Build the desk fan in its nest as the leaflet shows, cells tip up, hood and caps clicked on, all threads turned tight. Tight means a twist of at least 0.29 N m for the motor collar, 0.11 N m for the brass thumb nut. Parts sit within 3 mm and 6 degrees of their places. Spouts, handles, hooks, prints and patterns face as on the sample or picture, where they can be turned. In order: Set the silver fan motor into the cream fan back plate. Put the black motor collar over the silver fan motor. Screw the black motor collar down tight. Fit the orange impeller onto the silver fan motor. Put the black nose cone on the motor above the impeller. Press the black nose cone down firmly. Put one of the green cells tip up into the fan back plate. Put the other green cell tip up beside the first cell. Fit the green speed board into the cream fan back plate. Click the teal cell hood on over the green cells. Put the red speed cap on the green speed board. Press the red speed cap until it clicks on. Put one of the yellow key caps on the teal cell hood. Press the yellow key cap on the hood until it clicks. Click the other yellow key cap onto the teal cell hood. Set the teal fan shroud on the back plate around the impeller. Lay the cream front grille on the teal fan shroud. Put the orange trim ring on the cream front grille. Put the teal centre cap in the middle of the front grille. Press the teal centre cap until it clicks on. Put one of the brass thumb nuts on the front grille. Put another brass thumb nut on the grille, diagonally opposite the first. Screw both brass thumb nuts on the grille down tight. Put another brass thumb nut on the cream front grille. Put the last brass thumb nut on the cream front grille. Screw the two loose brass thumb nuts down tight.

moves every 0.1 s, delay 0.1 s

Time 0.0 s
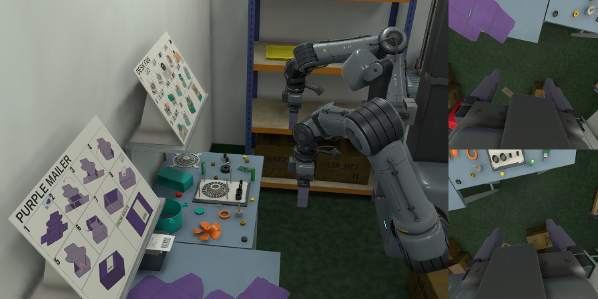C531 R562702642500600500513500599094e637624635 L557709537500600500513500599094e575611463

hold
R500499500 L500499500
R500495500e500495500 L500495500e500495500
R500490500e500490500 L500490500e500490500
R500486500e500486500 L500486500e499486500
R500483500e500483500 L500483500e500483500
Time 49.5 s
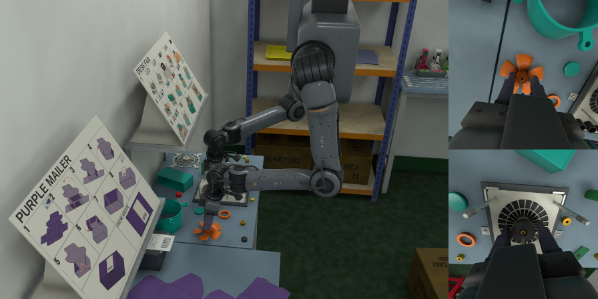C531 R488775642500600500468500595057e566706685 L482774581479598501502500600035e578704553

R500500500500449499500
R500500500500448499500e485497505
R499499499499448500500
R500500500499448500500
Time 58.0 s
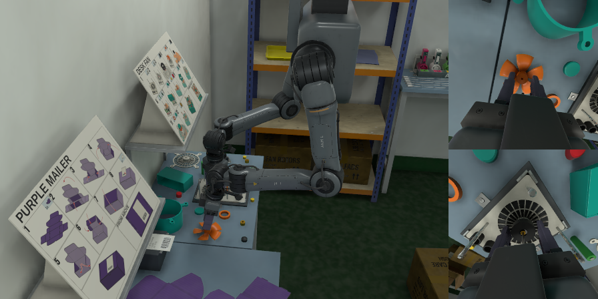C531 R488776642500600500406500535057e559704688 L482774581479598501502500600035e578704553

R500500500500449500500
R500500500500448499500
R500500500500448499500
R500500500500449500500
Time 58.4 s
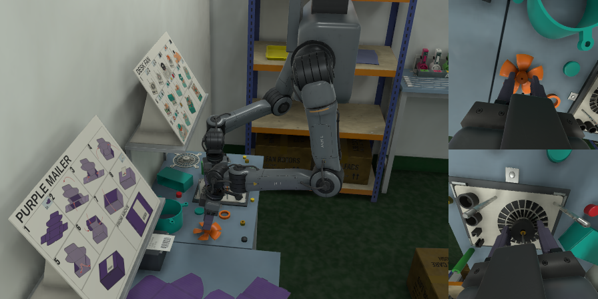C531 R488776642500600500406500466057e549701692 L482774581479598501502500600035e578704553

R500500500500455500500 L500500500
R500500500500465499500
R500500500500478499500
R500500500500491500500
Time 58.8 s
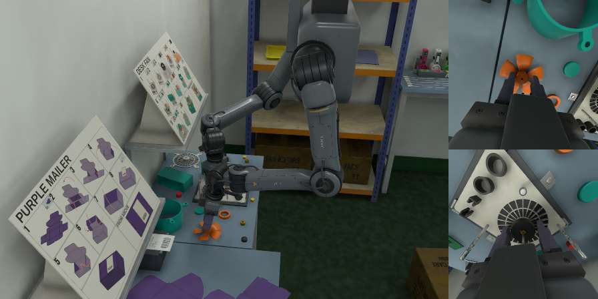C531 R488776642500600501438500422057e542698696 L482774581479598501502500600035e578704553

hold
hold
R500500500500501500493
hold
hold
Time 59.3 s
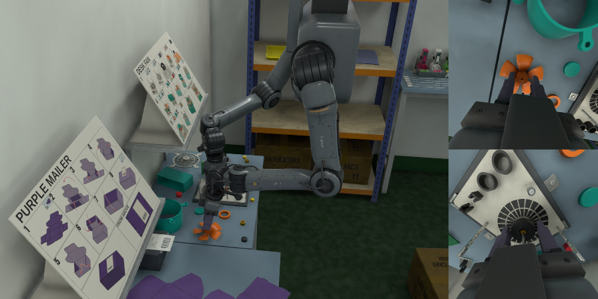C531 R488776642500600501439500421057e542697696 L482774581479598501502500600035e578704553

hold
R500500499500500500493
hold
R500500500499502500493
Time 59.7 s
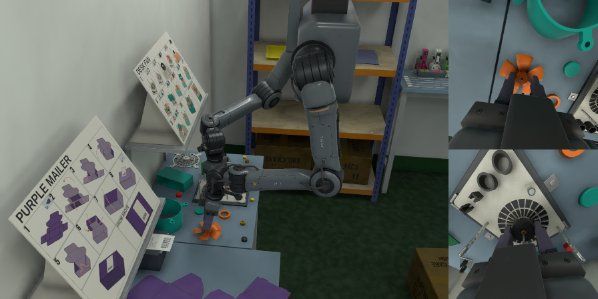C531 R488776642500600501439500421047e542697696 L482774581479598501502500600035e578704553

R500500500499511500500 L500502499
R500500500500522500500 L500504499
R500500499500536500500 L500507499
R500500499499547500500 L500508500500499500500
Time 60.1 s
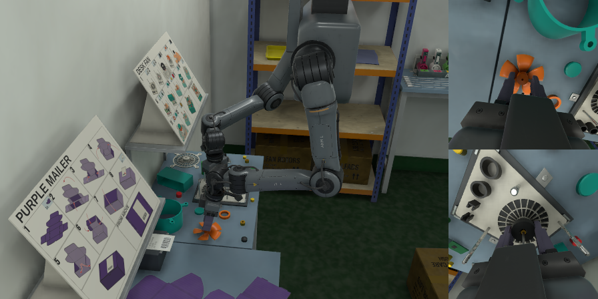C531 R488776642500600501416500446046e546700694 L482776581479598501502500600035e578704553

R500500500499551500500 L500506500
R500500500500552500500 L500503500
R500500500500552500500
R500500499500552500500 L500501500
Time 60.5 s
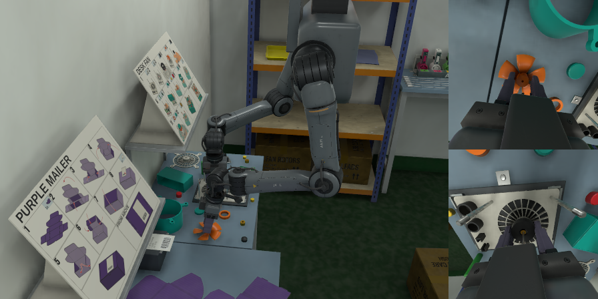C531 R488776642500600500402500522046e556703689 L482778581479598500501500600035e577704552

R500500500500552500500
R500500500500551500500
R500500500500551500500
R499500500500552501500
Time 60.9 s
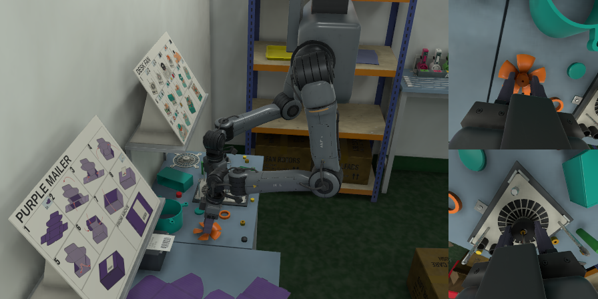C531 R488776642501600500448500585046e563705686 L482778581479598500501500600035e577704552

R499500500500552501500
R499500500500551500500
R499500500500551500500
R499500500500552500500
